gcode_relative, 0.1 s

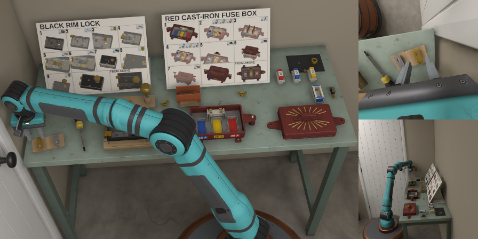R 84 823 70, 1 0 -100, -43 90 0, 36. Camera -770 -70 1521, 58 22 -78, 31 -95 -4

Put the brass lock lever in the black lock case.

G91 G1 X0.4 Y-0.1 Z-8.8
